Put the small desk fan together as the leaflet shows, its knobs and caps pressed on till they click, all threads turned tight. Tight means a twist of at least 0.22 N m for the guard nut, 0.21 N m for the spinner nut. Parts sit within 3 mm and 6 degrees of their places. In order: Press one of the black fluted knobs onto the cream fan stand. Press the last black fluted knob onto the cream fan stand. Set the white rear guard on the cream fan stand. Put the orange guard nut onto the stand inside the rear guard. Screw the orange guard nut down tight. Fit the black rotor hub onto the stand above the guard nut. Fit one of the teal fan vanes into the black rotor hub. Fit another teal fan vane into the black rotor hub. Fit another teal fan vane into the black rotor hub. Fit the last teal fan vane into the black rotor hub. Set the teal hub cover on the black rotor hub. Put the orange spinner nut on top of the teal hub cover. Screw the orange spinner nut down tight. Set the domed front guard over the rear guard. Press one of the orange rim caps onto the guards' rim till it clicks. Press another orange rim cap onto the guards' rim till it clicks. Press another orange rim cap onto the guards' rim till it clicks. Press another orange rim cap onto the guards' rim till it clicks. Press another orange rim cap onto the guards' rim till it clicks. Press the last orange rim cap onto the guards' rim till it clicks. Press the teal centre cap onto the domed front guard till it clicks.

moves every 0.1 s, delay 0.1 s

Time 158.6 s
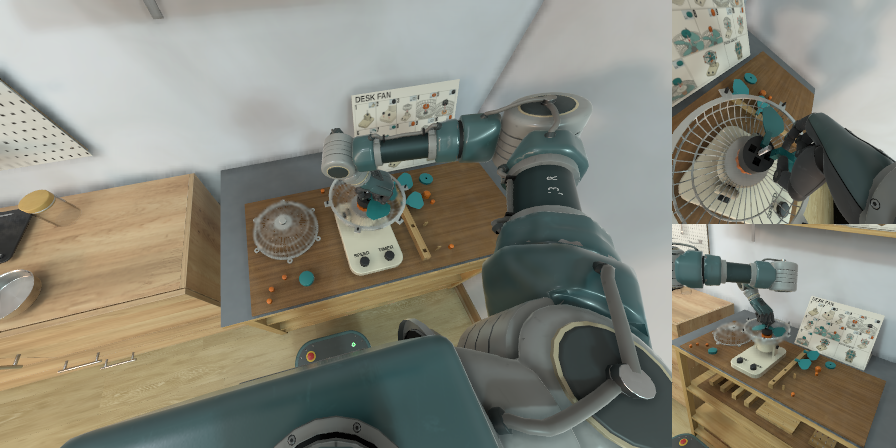C561 R525635343500600500597500524001t518535606i520557608m507545563r490543556l478542551e576561319 E486560

R499505501500497500500
R499507501
R499508499
R499507498
R499506499
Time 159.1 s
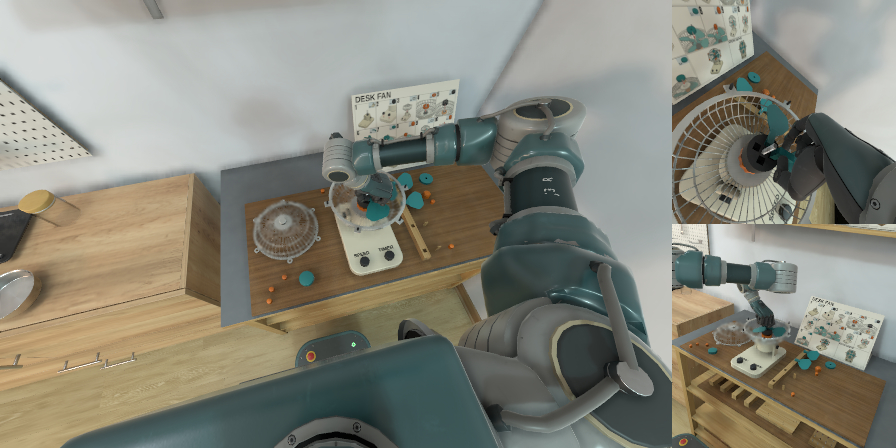C561 R525638343499600500597501526001t518534606i520557608m507545563r490543556l478542551e575563319 E486560

R500503499
hold
hold
hold
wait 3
R500500498
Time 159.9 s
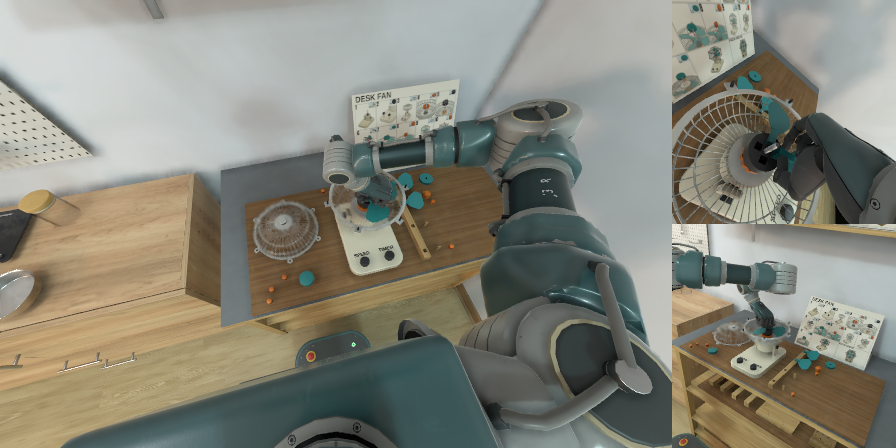C561 R525639344499600500597501526001t518534606i520556608m507545563r490543556l478542551e575563319 E486560

hold
hold
hold
R500503499
R500506499
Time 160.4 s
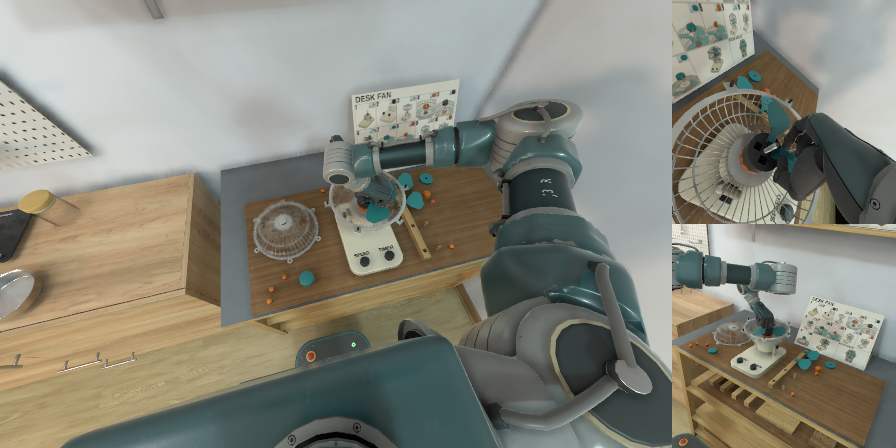C561 R525639343499600500597501526001t518534606i520556608m507545563r490543556l478542551e575563319 E486560

R500508498
R500509499
R500507499
hold
hold
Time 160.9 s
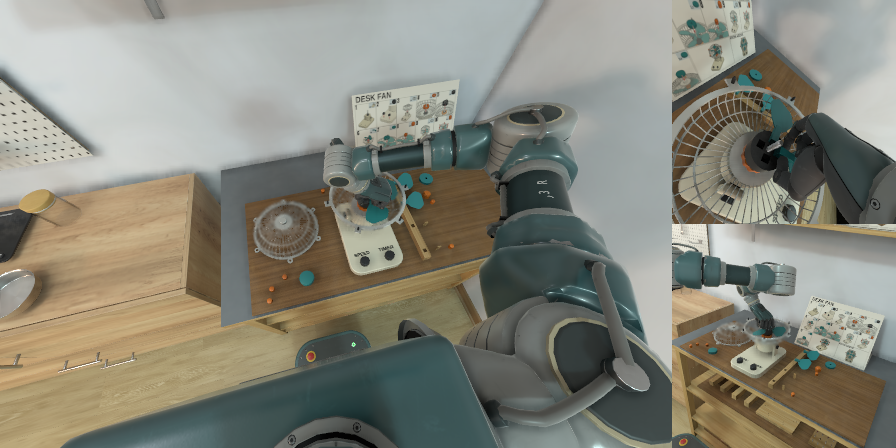C561 R525642344499600500597501526001t518534606i520556607m507545563r490543556l478542551e575565319 E486560

Rt502507498
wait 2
R500501498t501503499i500497498
R500500498t499500500i500499500
Rt500499500i500501500
R500499498t499498500i500502500
Rt500497500i500503500
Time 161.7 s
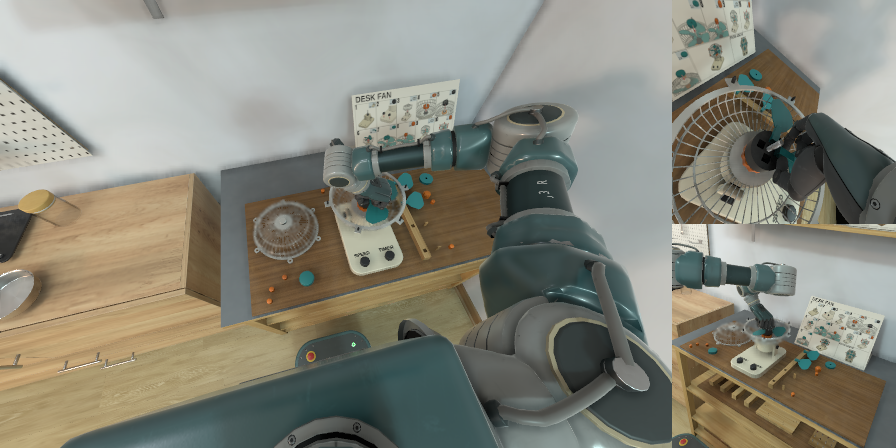C561 R525642343499600500597501526003t518533606i520557607m507545563r490543556l478542551e575564319 E486560

R500499499t500497500i500503500
R499498499t499494501i499507500m500499504r500498503l500499503
R499496499m500498507r500497504
R498493499t499498500i498505501m500499508r500498506l501498506
R499490499t500502500m500499507l501499504
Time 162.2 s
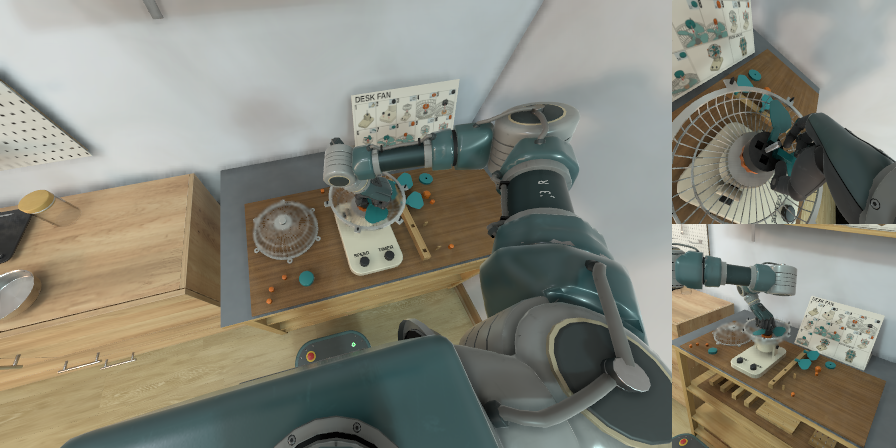C561 R525640343499600500597501526013t517526607i518564607m507543569r490540560l478540554e575564319 E486560

R499486499m500500505r500500502l500500503e502491500
R499484498r500500502l500500502e502490500
R499480498r500500502e502488500
R499477499
R499479499r500500502l501500501
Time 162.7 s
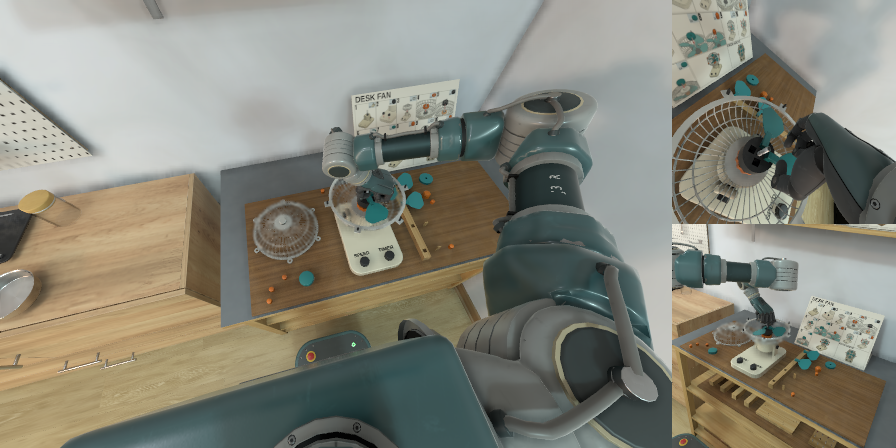C561 R525631343499600500597501526010t517529607i518565608m507543574r490540564l478540558e577558319 E486560

R499485499r500500502e501489500
R499492498
Rl500499501
hold
hold
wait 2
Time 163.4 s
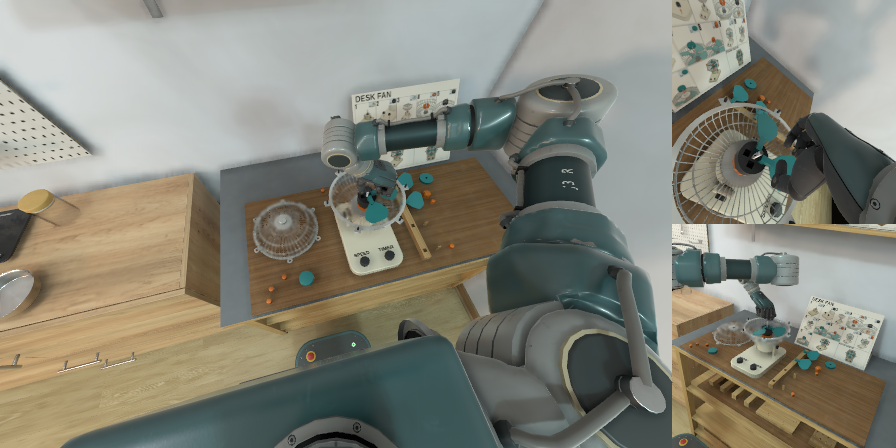C561 R525627343500600500597500526010t517529607i518565608m507543574r490540566l479539560e577555319 E486560

hold
R498500499
hold
R499499499
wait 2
B499494504
B498485511
B497474518
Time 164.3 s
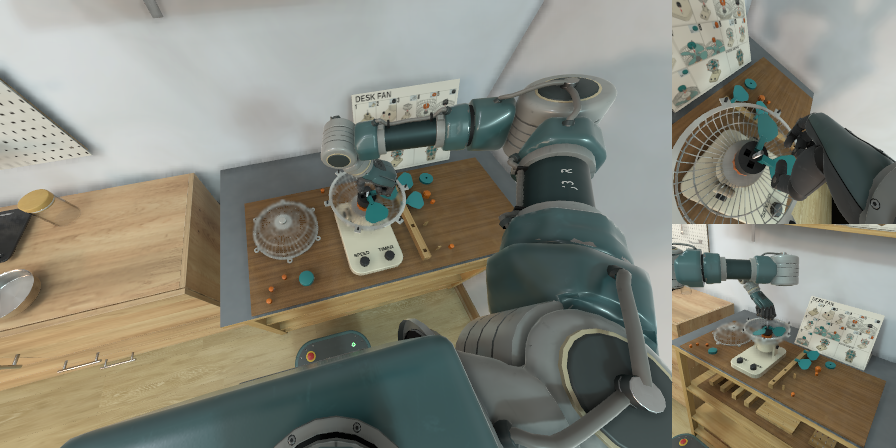C561 R525626343500600500597500526010t517529607i518565608m507543574r490540566l479539560e578555319 E486560

B497465523
B496459528
B496456531
B496456531
B496458529
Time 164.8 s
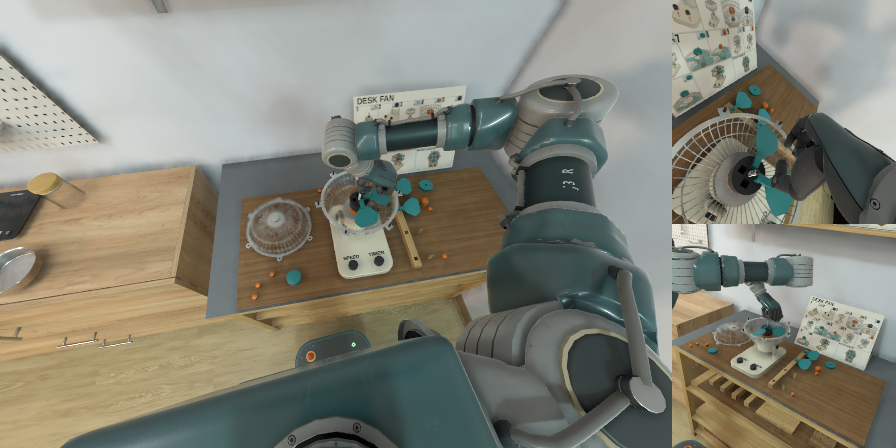C561 R525627344499600500597501526010t517529607i518565608m507543574r490540566l479539560e578555320 E486560

B496464525
B497472520
B498482513
B499492506
hold
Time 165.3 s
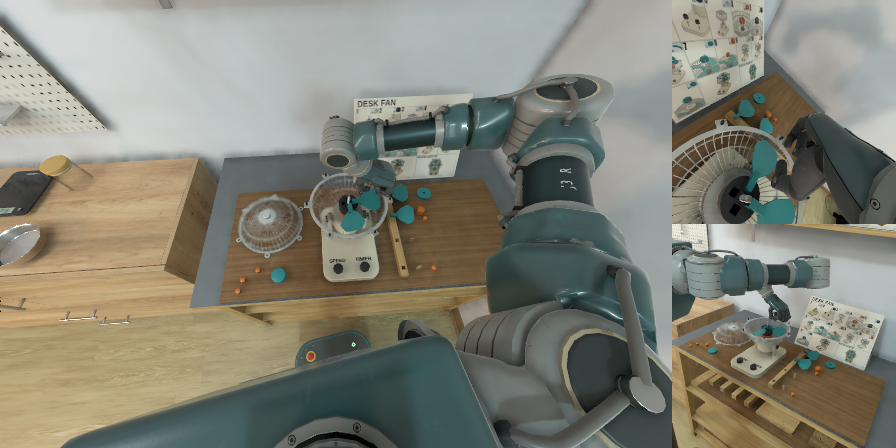C562 R524627343499600500597501526010t517529607i518565608m507543574r490540566l479539560e575555319 E486560

hold
hold
hold
hold
hold
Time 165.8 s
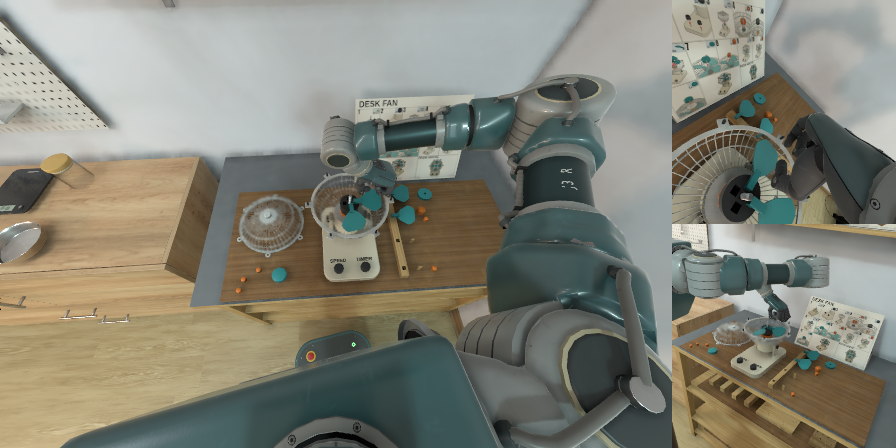C561 R525627343500600500597500526010t517529607i518565608m507543574r490540566l479539560e577555319 E486560

hold
hold
R502495499501496500500t500499500i500501500
R505493500501492500500
R508495501502487501500
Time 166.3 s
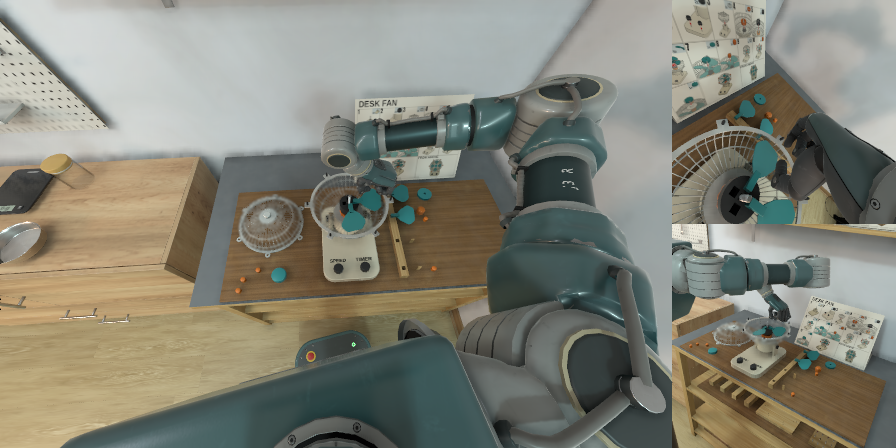C562 R526625343499600500595500530011t517529607i518566608m507543574r490540566l479539560e579554318 E486560

R510500502503484501500
R511503502503482501500
R511505503503481501500
R511505503503481502500
R512505502503482502500e526498480
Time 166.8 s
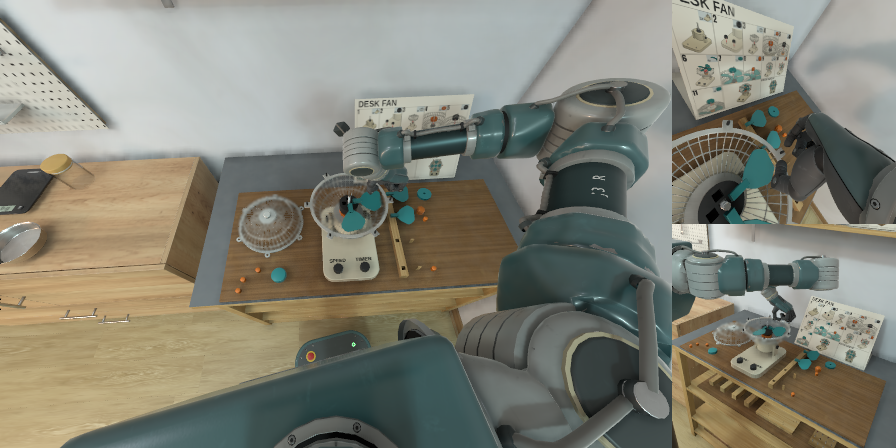C561 R531627346496600504581500558012t517528607i518566608m507543574r490540566l479539560e590553310 E486560

R512504502503482502500e527497478
R511504502503481502500
R511505503503481502500
R512506503502482503500
R512505503502482503500
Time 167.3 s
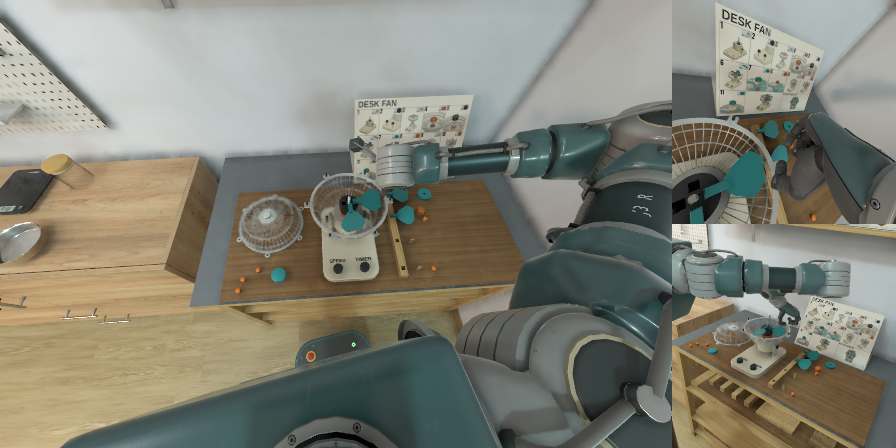C561 R537630348490599507557500582012t517528607i518566608m507543574r490540566l479539560e603554298 E486560

R512505502502481503500
R512505502502481503500
R512505503501482504500
R512505503501482504500
R512509503501482503500
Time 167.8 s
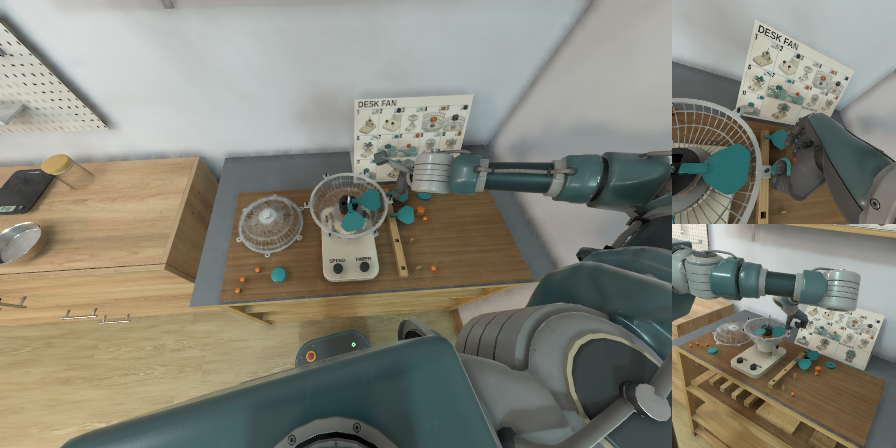C561 R543633351482598504525500597012t517528607i518566608m507543574r490540566l479539560e614555283 E486560

R510524503501484503500
R509541503501486503500
R507550502501489502500
R505552501500493501500
R503547499500495501500
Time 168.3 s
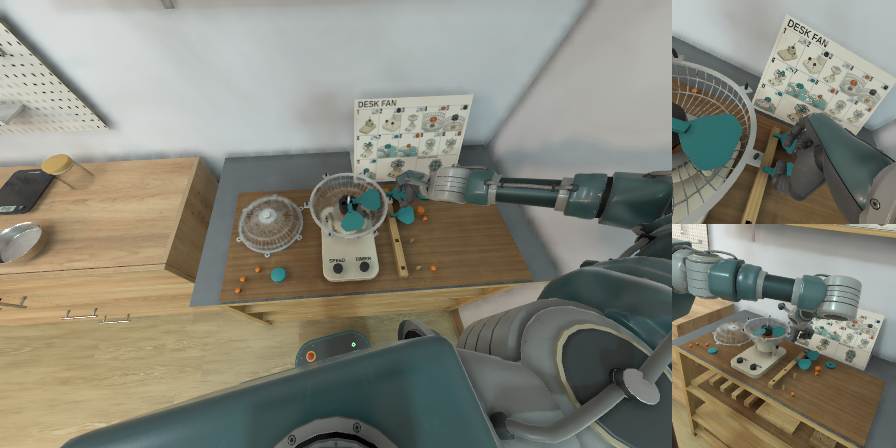C561 R548651353477597500499500600012t517528607i518566608m507543574r490540566l479539560e613560284 E486560

R502538499500496501500
R501526499500497500500
R501516500501498500500
R500508499
hold
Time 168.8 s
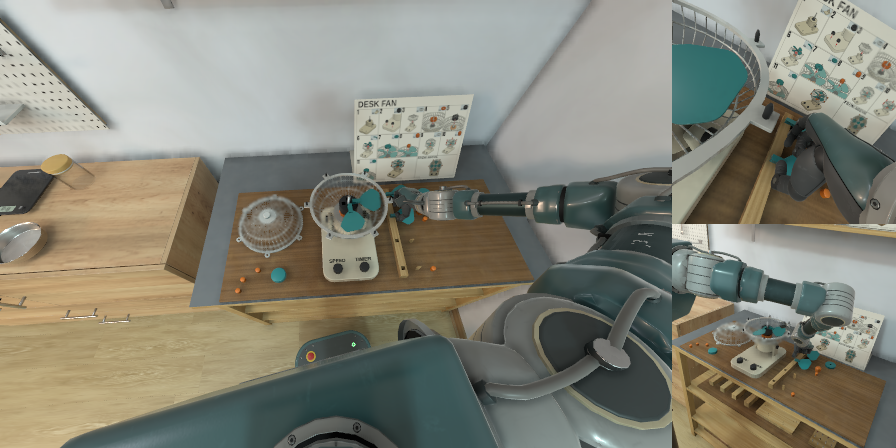C561 R549667353476597498493500600012t517528607i518566608m507543574r490540566l479539560e610566288 E486560

hold
hold
hold
R499507501
R499515503
R499519502
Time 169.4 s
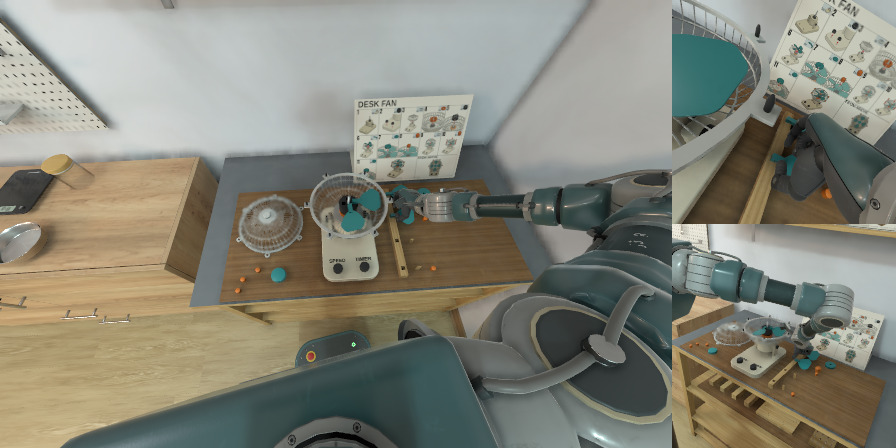C561 R549670354476597499493500600012t517528607i518566608m507543574r490540566l479539560e609568290 E486560

R499517501
R499513499
R499509498
R500504499
hold
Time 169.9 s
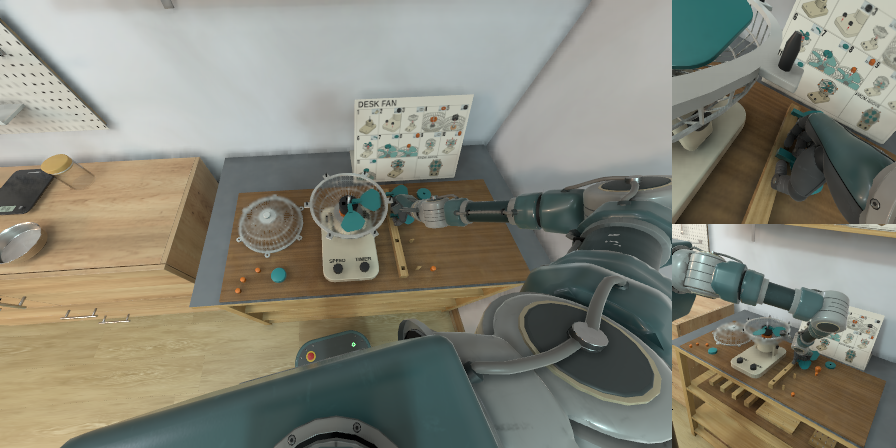C561 R549677354476597499493499600012t517528607i518566608m507543574r490540566l479539560e607572291 E486560

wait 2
Rt500499500
hold
Rr500500501
hold
Rt500503500i500497500
R499500498t500505500i500495500
Ri500495500
R499499499i501494500
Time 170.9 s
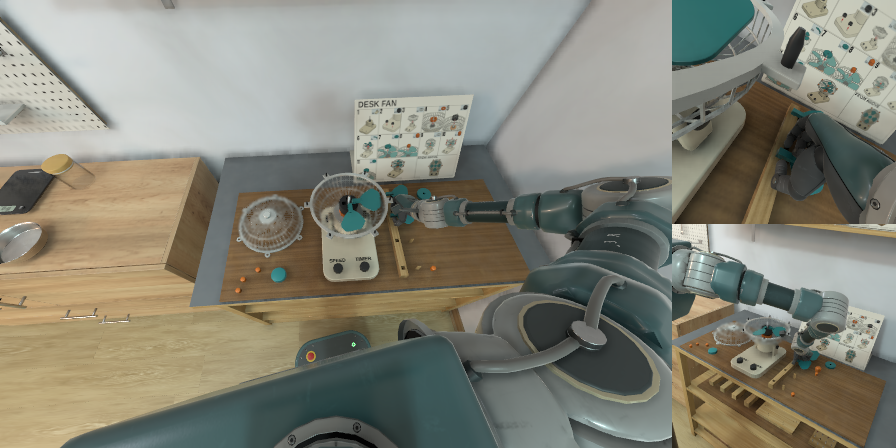C561 R549677354476597499494499600008t517530606i518563608m507543574r490540566l479539560e607572291 E486560

Rt500502500i501494500
Ri501494500
Rt500502500i501494500
Rt500503500i500500499
Rt500500499i500498498r500500499
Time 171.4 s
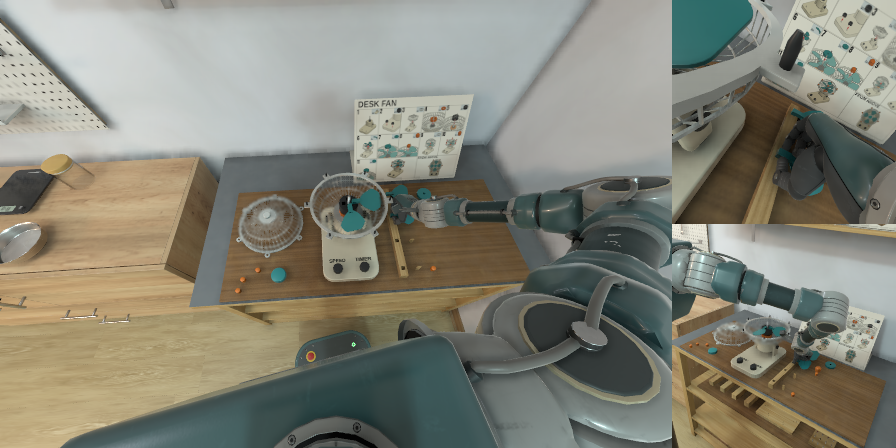C561 R549677354476597499494500600002t517533607i519557609m507543574r490540566l479539560e607572291 E486560

Rt501503497i501495496m500500499r500500498l500501498
Rt501506496i502491495m500500497r500500497l501500497
Rr500500497l501501497
Ri501491496m500500497r500500497l501501497
R499497498t500506497m500500497r500500497
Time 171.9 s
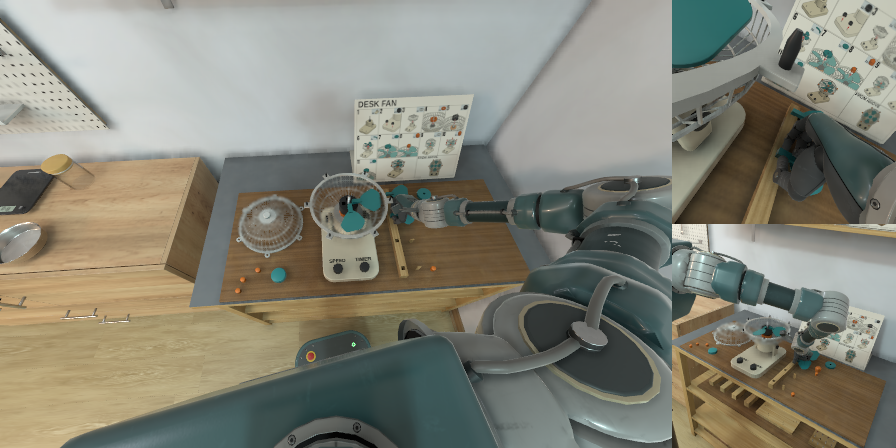C561 R549677354476597499494500600001t518534606i519556608m507543571r490540563l479540556e607572291 E486560

R499493498m500500497r500500497l500500498
R499483499i502491495m500500497r500500497l500500498e503488500
R499472498
R498459498500498500500t501507497m500500497r500501497l500501498
R498450499499497500500
